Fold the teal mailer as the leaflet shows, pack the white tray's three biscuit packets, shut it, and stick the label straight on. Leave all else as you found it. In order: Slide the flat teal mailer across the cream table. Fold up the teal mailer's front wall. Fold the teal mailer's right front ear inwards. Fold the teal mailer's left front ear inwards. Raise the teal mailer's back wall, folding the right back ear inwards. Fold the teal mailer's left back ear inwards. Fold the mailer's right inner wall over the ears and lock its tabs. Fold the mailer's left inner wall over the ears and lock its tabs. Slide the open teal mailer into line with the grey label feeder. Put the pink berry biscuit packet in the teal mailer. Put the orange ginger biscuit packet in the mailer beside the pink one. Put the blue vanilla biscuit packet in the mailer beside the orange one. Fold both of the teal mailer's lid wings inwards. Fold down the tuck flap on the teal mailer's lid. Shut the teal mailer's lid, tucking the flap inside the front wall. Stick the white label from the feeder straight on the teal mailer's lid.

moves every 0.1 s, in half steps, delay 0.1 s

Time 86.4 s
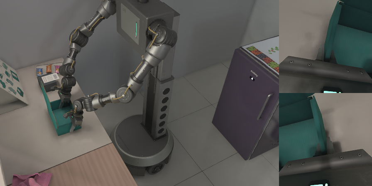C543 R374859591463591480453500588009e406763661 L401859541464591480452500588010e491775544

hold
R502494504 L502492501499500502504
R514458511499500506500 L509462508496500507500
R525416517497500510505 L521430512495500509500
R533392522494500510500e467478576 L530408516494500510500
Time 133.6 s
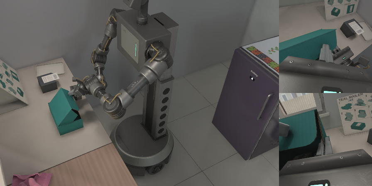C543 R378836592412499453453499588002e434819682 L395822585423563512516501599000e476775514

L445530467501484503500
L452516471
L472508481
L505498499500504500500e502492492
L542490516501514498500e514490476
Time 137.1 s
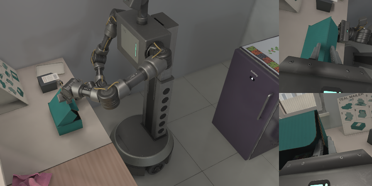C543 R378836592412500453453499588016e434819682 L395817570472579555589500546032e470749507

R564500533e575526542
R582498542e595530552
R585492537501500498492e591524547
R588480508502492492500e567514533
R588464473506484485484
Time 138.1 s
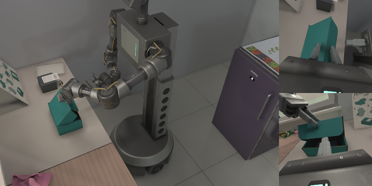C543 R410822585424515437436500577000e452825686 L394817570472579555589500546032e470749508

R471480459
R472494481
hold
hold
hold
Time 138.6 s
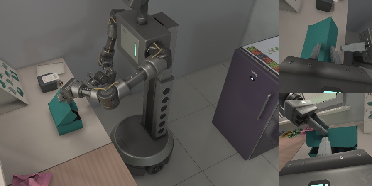C543 R406817577427516433432500574000e447823682 L394817570472579555589500546032e470749508

hold
hold
R494518499 L503506502
R488534497 L509512505
R485544498500498500500 L512516507
R488544500 L511516509
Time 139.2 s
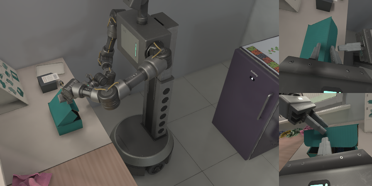C543 R405821577427516433432500574000e446823683 L395818570472579554589500546032e470749507

R491546499 L511516509
R493546496 L511516509
R488546493e491498495 L511514509
R483542493 L511514509
R489540496 L512520507
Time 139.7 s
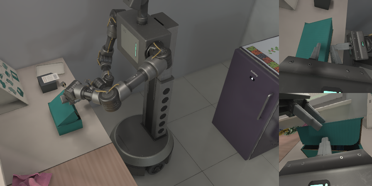C543 R402833576428515432432501573000e444823684 L398822573472579554589500546032e472753507

R498536499 L514526508e505510499
R505524503 L514528508
R507508504 L513526505
R507500504 L513530505
R506498501 L513528505
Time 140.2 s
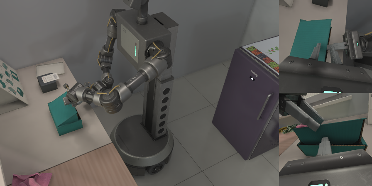C543 R402838577428516432432501573000e445823684 L401828574471579554589501546032e473756507

L510520503
R500498500
hold
hold
R498498499
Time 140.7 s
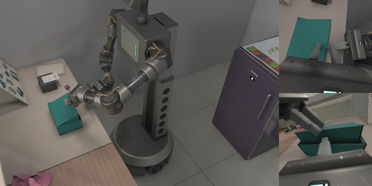C543 R403838577428516432432501573000e446823685 L402830575471579554589501546032e473757507

R503498502 L502506501
R519494518 L502510501
R539490537 L503516502
R544492552497504498500 L501518503501498498500
R535494558493508496510 L501518503
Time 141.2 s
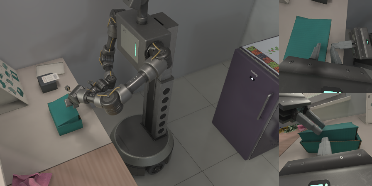C543 R409837583428516433432502574000e450824690 L402832575472579555589500546032e473759507

R519496558485514491509e532506533 L501522503
R505498559478520487515e531506526 L503528502
R495498560472526484500e536504521 L503532502
R491498562472526481513e537502520 L503532502
R491500562472526481500e543502521 L502526501
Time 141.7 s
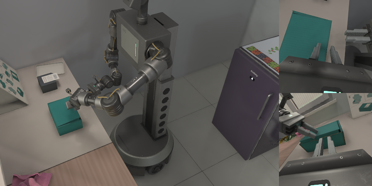C543 R410836598419514443447523581021e458825697 L403838575472579555589500546032e474763508

R490502564472526481505e555502525 L502522501
R484502567471522483500e546498532 L500518500
R476502567469518482500e521494543 L500516500
R465504570467512481500e491486555 L500512500
R458506571465508481500e476480565 L498506499498498499500
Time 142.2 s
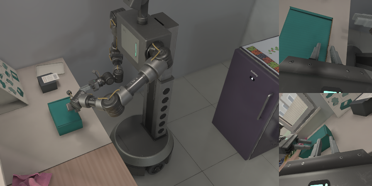C543 R406836614413514454467551579026e465823706 L403841575471578555589501546032e474765509

R453508572463506480500e468474569 L493480491499496497500
R452506569463506480500e466470568 L484454479499490497487
R454504570463506480500e466466566 L466448459498478499500
R455504571463506480500e466464566 L454466440498468499478
R455506571463506480500 L446482431498462499500
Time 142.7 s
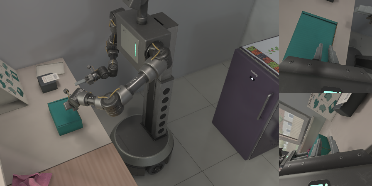C543 R394838632413515454481578560026e457816723 L397834568465580549582500558010e474760507

R454506570463506480500 L442486426498462499490
R454506570465506481500 L442486426498462499500
R454506573465506481500 L447486429500464500500
R454504573463506480500 L465490454500474500500
R455504571463506480500e469452549
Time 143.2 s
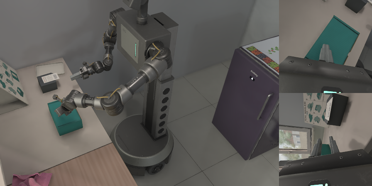C543 R383839649413514453498594534026e450806737 L385831552453580537561500579000e474759506

R455506571463506480500 L497500498
R452506565465504481500
R439510540471504485500
R431512510480504491500
R451510496
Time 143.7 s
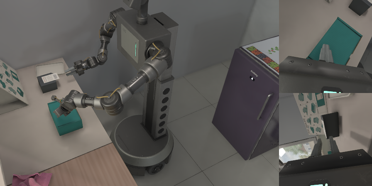C543 R371841661413514453511599509026e445798744 L384831552452580536560500580000e474759507

R479504497
hold
hold
hold
hold
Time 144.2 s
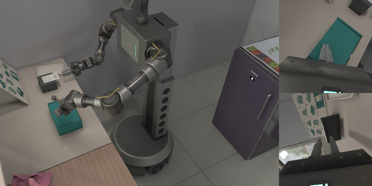C543 R367842661413514453512599506026e442798742 L384831552452580536560500580000e474759507

hold
hold
hold
R474502485
R449506472
R442506468
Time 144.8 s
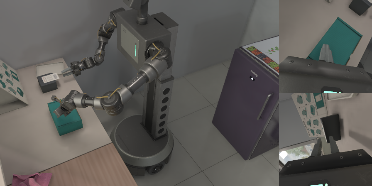C543 R364842659413514453512599506026e440800740 L384831552452580536560500580000e474759507

R456506476
R475502487
hold
hold
R500500500500498500474
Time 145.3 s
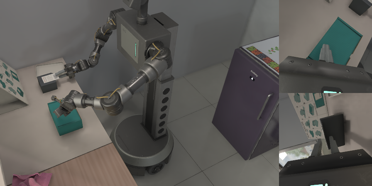C543 R356843655413514453512599506026e438801736 L384831552452580536560500580000e474759507

hold
hold
hold
hold
hold
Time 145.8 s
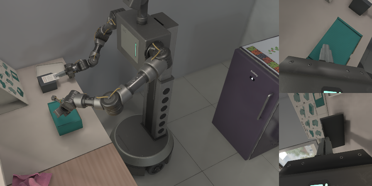C543 R356842655413513452511599506000e437801736 L384831552452580536560500580000e474759507

hold
hold
R503506499
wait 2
R506492501e492488509
R510472503
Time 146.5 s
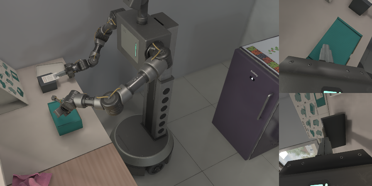C543 R356842655413513452511599506000e437801736 L384831552452580536560500580000e474759507

R520440502
R528422496
R533434464
R536462431
R537486406e513560435
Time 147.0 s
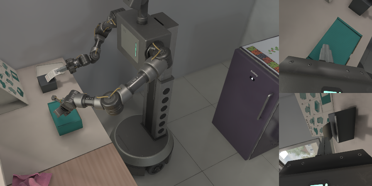C543 R362829651413514452512599507000e437799739 L384831552452580536560500580000e474759507

R541494396e517568420
R544496391500500500500e522570408
R544496391e528566402
R544498391e529560396
R542498394e530552395
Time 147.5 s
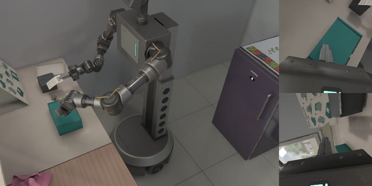C543 R372828626413514453512599507000e443815717 L384831552452580536560500580000e474759507

R543500393e532546391
R544498391e534540388
R542496394500502500500e534532388
R543496393e534524388
R540500401e533516397
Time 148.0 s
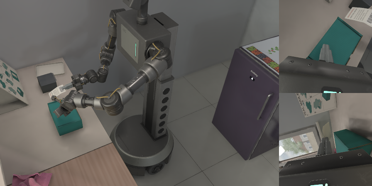C543 R382827599413514453512599507000e451824689 L384831552452580536560500580000e474759507

R540504410e531508409
R535508425
R530510441
R527514451
R525514454
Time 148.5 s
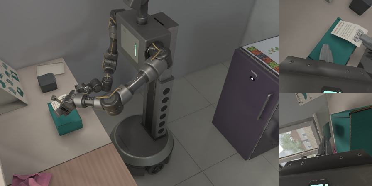C543 R391829580412514454512599507000e458825671 L384831551452580536560500580000e474759507

R516510470
R507504488
hold
hold
hold
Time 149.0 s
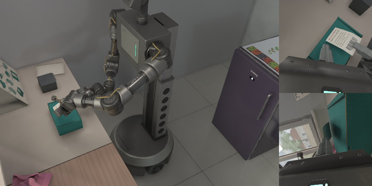C543 R393830575413514454512599507000e460825668 L384831551452580536560500580000e474759507

hold
hold
R499500502
hold
hold
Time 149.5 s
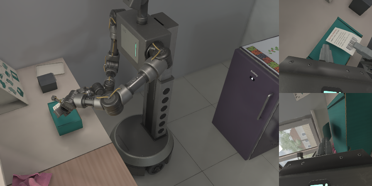C543 R393830575413514453512599507000e460825668 L384831551452580536560500580000e474759507

hold
R500510500
R499520502 L497502505
R501526503 L482510531
R504526505 L465522558e459510550
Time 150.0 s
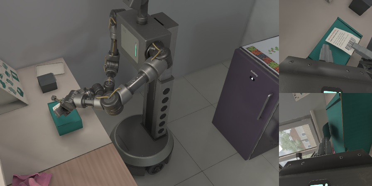C543 R393834575413514454512599507000e460825668 L383832553452580536560500580000e473760508

R507526504 L456528578e450514568
R507524504 L454530577499498502500e453516572
R505516503 L472532551e468520553
L489534519
L500530500
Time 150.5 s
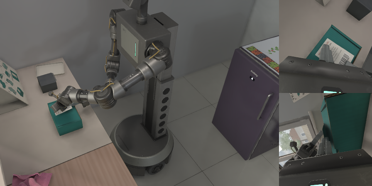C543 R394838576413514454512599506000e461825669 L375838567452580536560500580000e464763521

R501500498 L501524498500500500500
hold
L500518500
hold
hold
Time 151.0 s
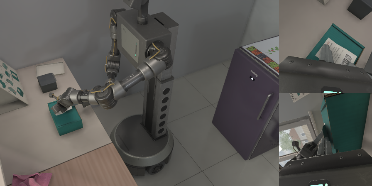C543 R394838576413514454512599507000e461825669 L375840567451579536560501580000e464765522

R501500498498498499510
R501500498498498499509
hold
hold
R502500501500500500500
R514498508e503502511
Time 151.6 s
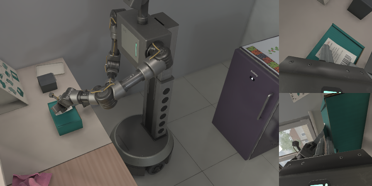C543 R394838576413514453512599506008e461825669 L375840567451579536560501580000e464765522

R528494519 L502514501
R533492527 L503498502
R534490529500500500511 L513480505
R536488542 L539476521
R537484559500500500532 L562482532
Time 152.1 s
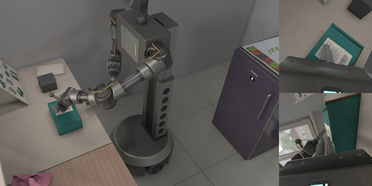C543 R401837581413514453513599506008e465826674 L376839568452580536560500580000e464764521

R535482579e513502575 L553508529
R529480592500500500532e510498589 L522524513
R525480599e511492595 L501530503
R523480595e513488592 L499526502
R517486561 L503516499
